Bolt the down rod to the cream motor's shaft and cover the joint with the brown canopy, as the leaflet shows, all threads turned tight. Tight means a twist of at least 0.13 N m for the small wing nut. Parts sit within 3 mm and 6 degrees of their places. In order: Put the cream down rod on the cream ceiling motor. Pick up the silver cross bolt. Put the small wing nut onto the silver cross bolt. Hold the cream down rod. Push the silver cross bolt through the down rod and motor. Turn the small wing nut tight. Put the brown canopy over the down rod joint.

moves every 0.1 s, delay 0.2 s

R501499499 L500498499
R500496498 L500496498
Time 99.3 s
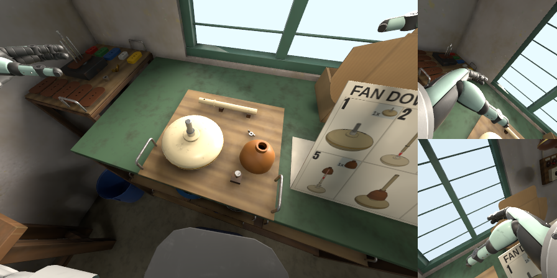C558 R559518303458537583588492548081t513490603i518589604m503590605e610494207 L428532310585522547550490414080t513510603i518411604m503411605e362560221

R500489497501500500500e496488496 L500490497501500500500e499489497
R500482496e492475492 L500482497e498479495
R500476495e490468491 L500476496e498472496
R500473496e491468492 L500473496e497469498
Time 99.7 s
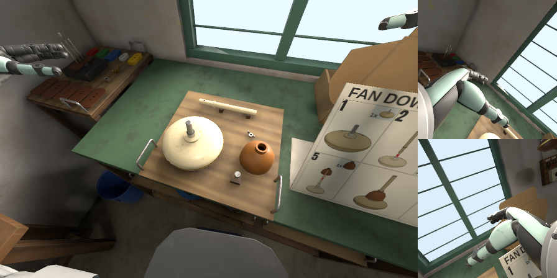C557 R559517304458536583588491548081t513490603i518589604m503590605e610495206 L428532311585522547550490414080t513510603i518411604m503411605e362560222

R501475498500500500500e491469494 L500474498e498470499
R502477500e491470495 L501477500e498472499
R501479500e492472496 L501478500e498474499
R501481499e493473497 L500480500e499477498
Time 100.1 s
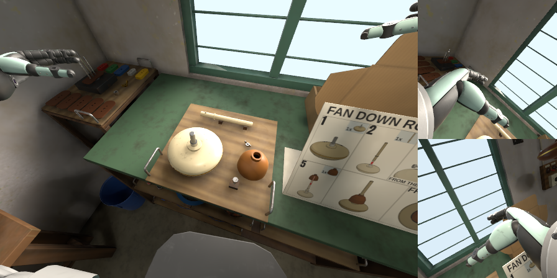C554 R561518310459536584588491547081t513490603i518589604m503590605e606491209 L430533318586522547550490414080t513510603i518411604m503411605e362558228

R501481499e494473498 L500481499e499477498
R500479499e493473498 L501479499e499475498
R500479499e494474498 L501479499e499476499
R501480499e495475498 L500480499e499477499
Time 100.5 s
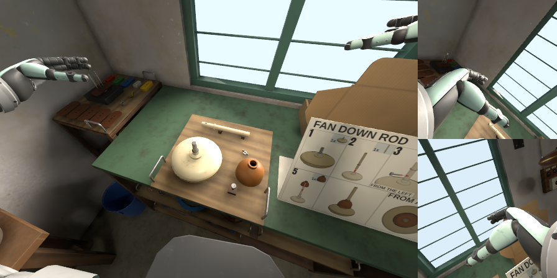C551 R561521316459536584588491547081t513490603i518589604m503590605e604491213 L431535323586522547550490414080t513510603i518411604m503411605e362558233

R501481500e495475499 L500480500e499477499
R501481500e495476499 L501480500e499477500
R501482500499500500500e496477500 L501482500e499479500
R501486500e496477502 L501486500e500482499
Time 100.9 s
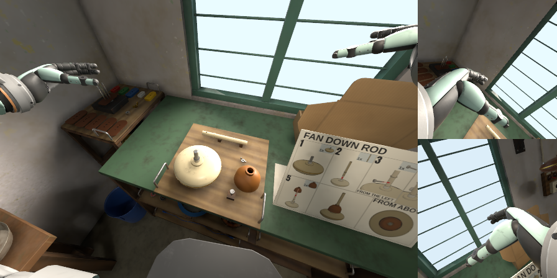C549 R562523320459536584588491547081t513490603i518589604m503590605e602491217 L431537328586522547550490414080t513510603i518411604m503411605e362560237

R501492499e497483503 L501492499e500489499
R501498499 L501497499499500500500e500497500
hold
hold
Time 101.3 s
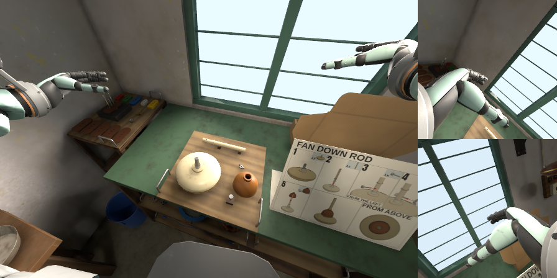C548 R563527324459537583588491547081t513490603i518589604m503590605e601491221 L432542332586522547550490414080t513510603i518411604m503411605e363561241

hold
hold
B501504498
B502516493
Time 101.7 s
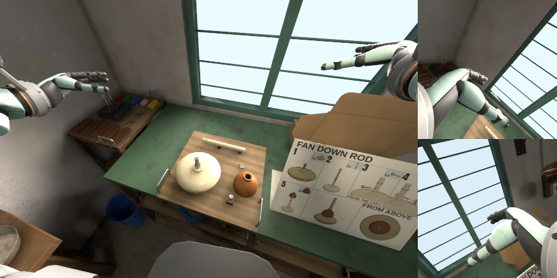C548 R563527324459537583588491547081t513490603i518589604m503590605e601490221 L432541332586522547550489414080t513510603i518411604m503411605e363561240

B504531487
B506543482
B507547480
B506543482
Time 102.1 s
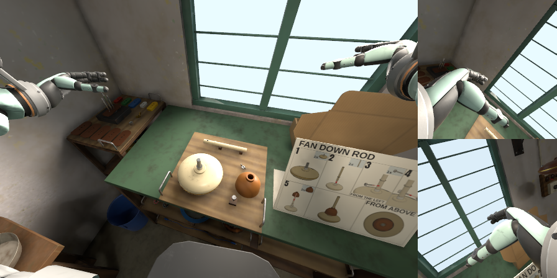C548 R562527324458536583588492547081t513490603i518589604m503590605e600490222 L431540332585523547550490414080t513510603i518411604m503411605e362561240

B504532486
B502515493
hold
L513494495
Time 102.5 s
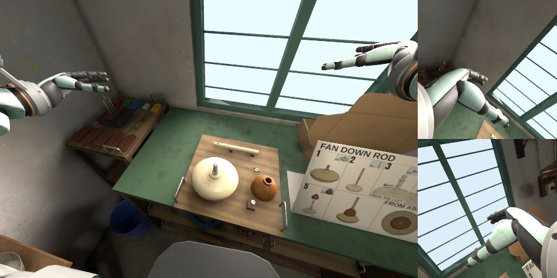C548 R564526324459538583588490547081t513490603i518589604m503590605e606490220 L433542332586521546549488414080t513510603i518411604m503411605e368561239

hold
hold
hold
hold
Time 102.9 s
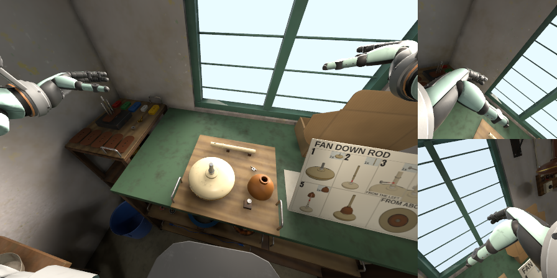C548 R563527324459536583588492547081t513490603i518589604m503590605e599491222 L432541332585523547550490414080t513510603i518411604m503411605e360561241

hold
hold
hold
Rm500497500
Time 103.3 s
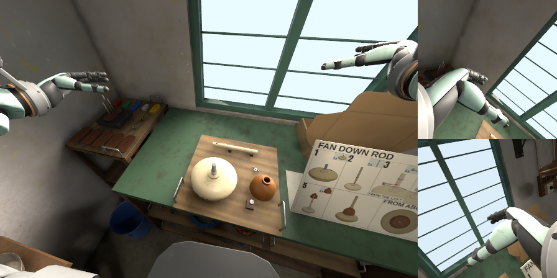C548 R563527324459537583588491547081t513490603i518589604m503590605e602490221 L432541332586522547550489414080t513510603i518411604m503411605e364561240

Ri498500500m500480498
Ri496500500m500457483
Ri495500500m502452463
Rm502468462
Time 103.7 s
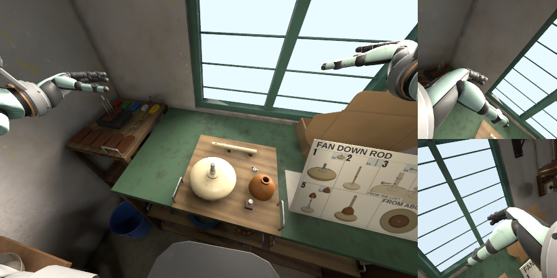C548 R563527324459537583588491547077t513490603i516589604m503570603e601490221 L432541332586522547550489414080t513510603i518411604m503411605e363561241

Rm502487475
hold
Rm500499495
hold
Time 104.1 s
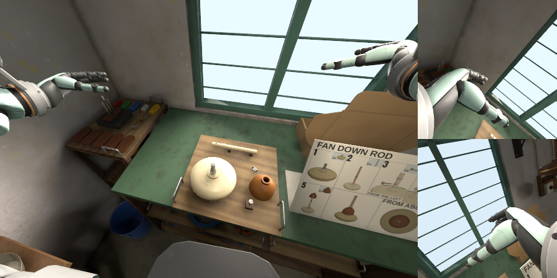C548 R563527324459537583588491547061t513490603i513587604m505538567e601490221 L432541332586522547550489414080t513510603i518411604m503411605e363561241

R500499499500500501500
R501500498499500505500
R503501497498500511500e506504495
R505502496497500519500e508505492
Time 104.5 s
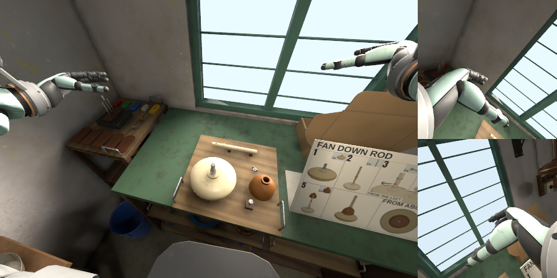C548 R563527324458537583588493547060t513490603i513587604m505537563e601490221 L432541332586522547550489414080t513510603i518411604m503411605e363561241

R504502494495499526500e512509490
R502501493494499533500e516513489
R500500493494498540500e518516489
R497496493494497548500e520520488
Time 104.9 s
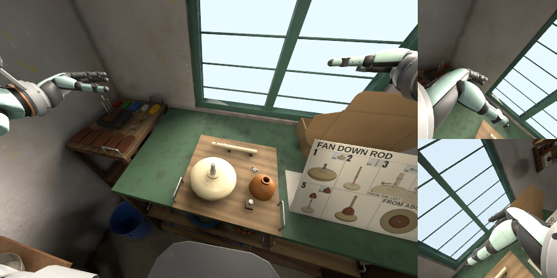C548 R564528322446523581583531547060t513490603i513587604m505537563e607495217 L432541332586522547550489414080t513510603i518411604m503411605e363561241

R494490492493496556500e522524489
R491483491493494563500e523528491
R491474491493492569500e524532494
R495465492492490574500e524537499
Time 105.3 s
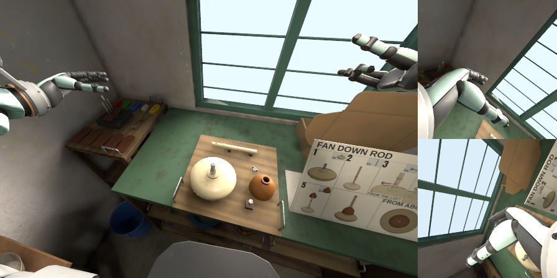C548 R561524320438487577538581545060t513490603i513587604m505537563e614502213 L432541332586522547550489414080t513510603i518411604m503411605e363561241

R503457493492487580500e522541504
R514453495493484584500e521542509
R526455498493482585500e519545516
R537463503493480586500e516546523
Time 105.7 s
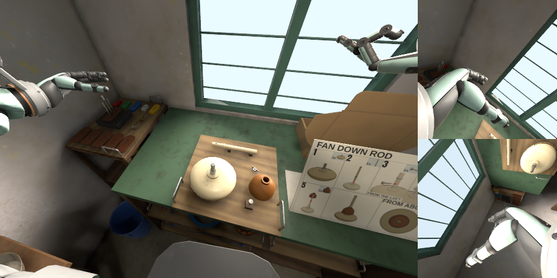C548 R562507317474439575433567531060t513489603i513587604m505537563e624517213 L432541332586522547550489414080t513510603i518411604m503411605e363561241

R546475511493480586500e511544530
R549493519494480585500e507542535
R545512526494482581500e501538541
R534530532492485576500e496534544
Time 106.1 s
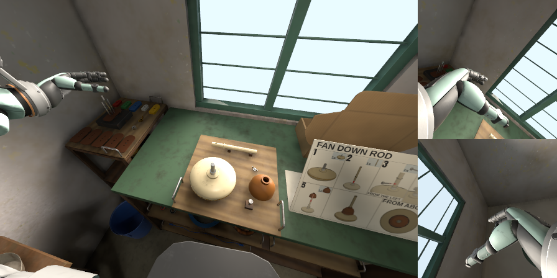C548 R584494322533460585423437500060t513489603i513587604m505537563e631540226 L432541332586522547550489414080t513510603i518411604m503411605e363561241

R519544535490488570500e490529548
R502553534487492562500e485523549
R487558531485496554500e482518548
R475559525483499544500e478512546
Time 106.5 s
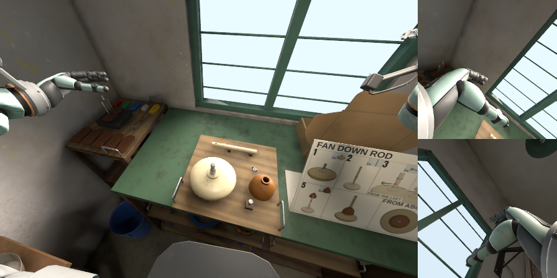C548 R593514338531513594518402508060t513489603i513587604m505537563e627552245 L432541332586522547550489414080t513510603i518411604m503411605e362560240

R468557518481502533500e476506543
R465552511480504524500e476502539
R464543505482504516500e476499535
R466534501484504509500e477497531
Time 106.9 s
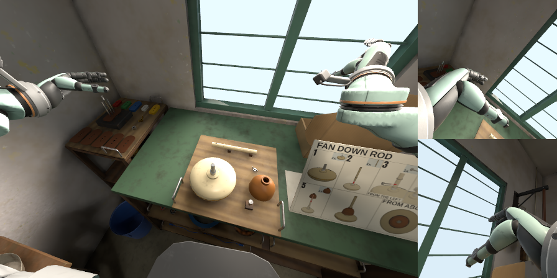C548 R582539346517547587563427527060t513489603i513587604m505537563e621556259 L432541332586522547550489414080t513510603i518411604m503411605e363561240

R469527498486503504500e477496527
R473519496489502501500e481495521
R478513495491501499500e483494517
R483509496494500499500e487496512
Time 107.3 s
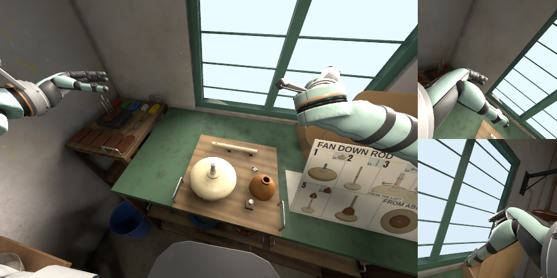C548 R567554346514566574572442538060t513489603i513587604m505537563e611555272 L432541332586522547550489414080t513510603i518411604m503411605e363560240

R488506497496500499500e490497509
R494502497497500499500e494498505
R499500498e498499502
R501499498500500500500
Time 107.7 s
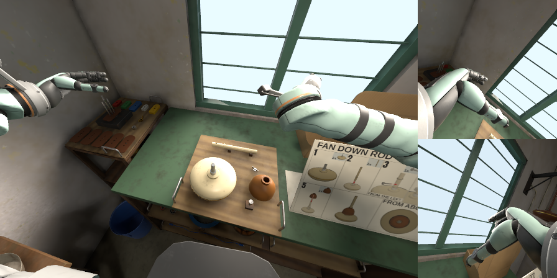C548 R560558345516572568571444542060t513489603i513587604m505537563e605553278 L432541332586522547550489414080t513510603i518411604m503411605e363560240

hold
R501498499
Rt500502500i500499500 L500499499t500498501i500502501m500502500
R501500499t500503501i500496501 L496503503500499500500t500496501m500501500
R501501499499500500500t500501500i500498500 L490507509500497500500t500499500i500501500m500502500
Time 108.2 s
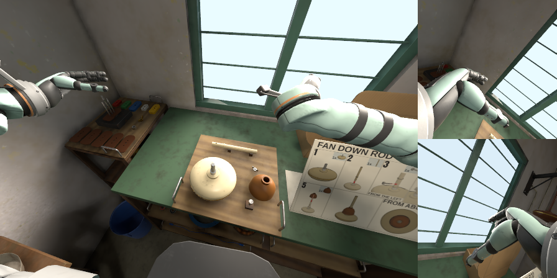C548 R560558345517572567571444542060t513489603i513587604m505537563e604553279 L432541332586522547550489414080t513510603i518411604m503411605e363560240

R502504499498500501500t500504501 L483515518499495500500t500497501i500503501m500503500
R503506499498500501500t500508502i500499500m500500499 L477524526498493501500t500497500m500502500
R504508500497500501500t500504501i500503499m500499500 L476533531497492502500t500496501m500501500
R504509501497500501500t500505500i500500499 L480540534496492502500t500493501i500504501m500501500
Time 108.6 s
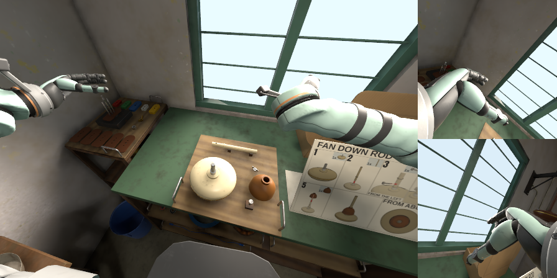C548 R560560345516573566572445543055t513492604i513581606m505537563e604553279 L427545337584523550553489416080t513508604i518413605m503413605e363562240

R504509500497500501500 L490546535495494503500t500498500i500503500m500505500
R504509500496500501500i500499499 L500549533494497505500t500497500e509515529
R504509500496500501500t500503500i500497499 L511549530493500506500i500502499m500505500e512519532
R504509500496500501500t500505500i500497498 L521549528492502506500i500499500m500501500
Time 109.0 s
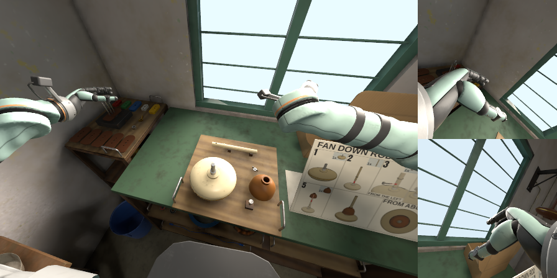C548 R561564346515576563572448545046t513499605i513578607m505536563e605555278 L419563352578528556561486422073t513502605i518418606m503415605e365566246

R504509499497500501500i500504499 L529547525492503508500t500494500i500503500m500502500
R504509499497500501500t500506500i500511498 L536544521493505509500t500497500i500503500m500504500
R504509499496500501500 L543540518494507510500
R504509499496500501500t500506500 L549537515494509511500t500499500i500503500m500505500
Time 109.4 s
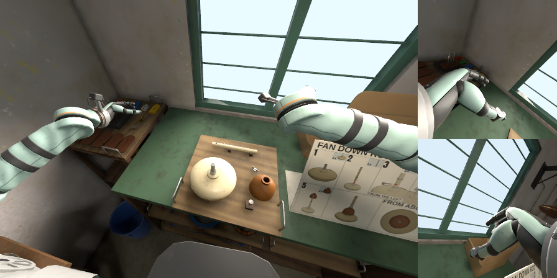C548 R563569346515580558573451548040t513503605i513575606m505536563e606556277 L427586365576541550561483423069t513500605i518418606m504419605e371576261

R504509500497500501500t500503500 L553534511495510512500t500501500i500499500m500501500
R504509500497500501500t500505500i500501500 L556531509496511512500t500496500i500502500m500501500
R504509499496500501500i500499500 L559527506497512513500t499500500i500500499m500502500
R503509499496500501500t500501500i500493502m500500499e502499499 L561524502497513515500t500497500i500503500m500505500
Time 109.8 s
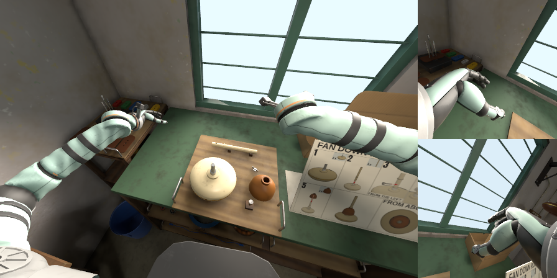C548 R564575347513584553574456551040t513508605i513585605m505536563e607557276 L450607372573559535552485416062t513498605i518422606m504424605e388587280

R503508499497500501500t500498500i500497501m500501500 L562520499499514516500t500497500i500504500
R504509499497500501500t500503500i500493500 L562517497500515517500t500499500i500502500m500501500
R504509498496500501500t500508500i500491499 L563515494502516518500t500495500i500505500m500501500e546498527
R503509498496500501500 L564512491503517520500t500498500i500503500m500504500e548495525
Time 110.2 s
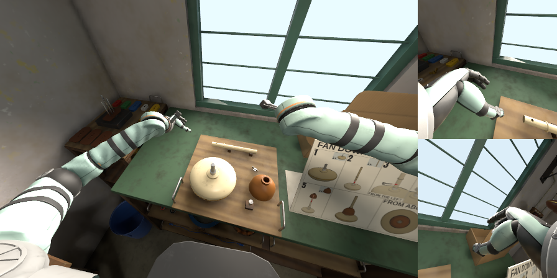C548 R565579347512587549574459553037t513510605i513581606m505536562e607557275 L476618373563575518536493407055t513495605i518425605m504428605e406590292

R503508499496500501500t500508500i500491500 L563508488505517521500t500497500i500505500e551494522
R503509499496500501500t500501500i500488500 L561505486507517522500t500497500i500505500m500505500e553493518
R503509499496500501500t500501500i500488500 L557502486509517523500e552490514
R503509499496500501500i500498500 L553500485510517523500t500497500i500505500m500504500
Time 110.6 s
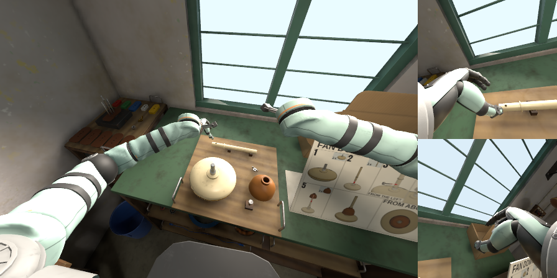C548 R567584346511589544575463555025t513517605i513572605m505537563e607558274 L500624370544589510515504401050t513492605i518429605m504430605e422589300

R502509498497500501500t500507499i500497499m500500499 L544503487509515520500t500497500
R502508498497500501500t500502500i500496500m500499500 L534509491508512516500t500497500
R501507499496499501500t500502499i500494499m500500499 L523517496506508510500t500500499
R501507499497499501500t500499500i499500500m500500501 L513524501503504505500t500495499i500504499m500502499
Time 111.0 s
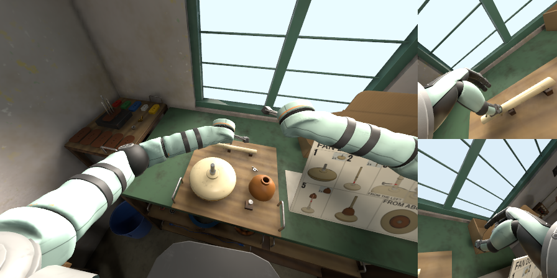C548 R568589346510592538575468558017t513521604i513563605m505537562e608560274 L524627364512598516483518403041t513489605i518435605m504435605e447584304

R500505499498500501500t500501500i500499500 L505522503501502502500t500499500i500501500m500501500
R500502499t500505499i500496499m500500499 L500515502t500495500i500503500m500502500
R499500499499500500500t500499500i500500501m500499500 L499507500t500499500i500498500m500500501
Ri500499500m500499500 L499501499
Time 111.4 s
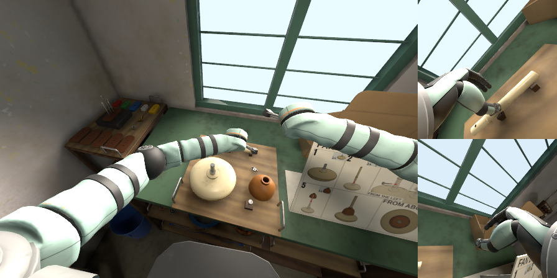C548 R569592346508594534575472559015t513521604i513560605m505537562e608561273 L529636365504598520476520405036t513486604i517438605m504436605e454585303

Rm500500501 L498499499t500501500i500498500m500499500
hold
hold
hold
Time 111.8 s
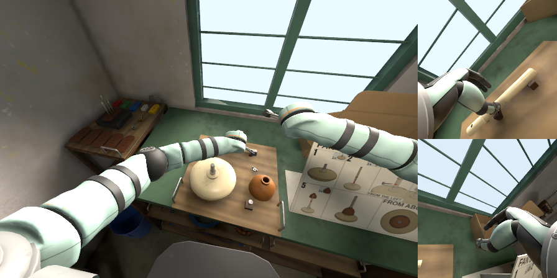C548 R569593346508594533575472560014t513521604i513558605m505536562e608561273 L529638365505598520476520405036t513485604i518436605m504436606e455586302

R498498499 L498497499
R497497498
L498497499
hold
hold
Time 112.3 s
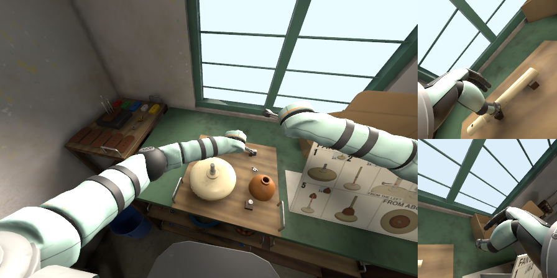C548 R569593346508594533575472560015t513520604i513558605m505536563e608561273 L529638365505598520476520405037t513485604i518436605m504436605e454586302

R499498499
L499501499
L499505500
L499511501e507499498
L499515502e509500497
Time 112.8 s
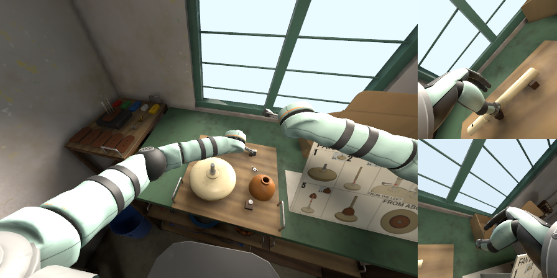C548 R569592346508594533575472560015t513520604i513558605m505536563e608561273 L529638365505598520476520405037t513485604i518436605m504436605e454586302

L499516503e511502496
L499516502e511503495
L499512501
L499507500
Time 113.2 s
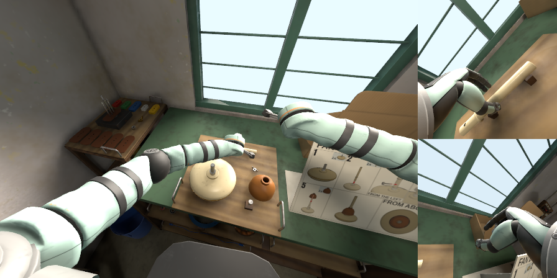C548 R569593346508594533575472560015t513520604i513558605m505536563e608561273 L529646367505598520476520405037t513485604i518436605m504436605e458587300

L498502500
hold
L499498499
Lt500497500i500502500m500503500
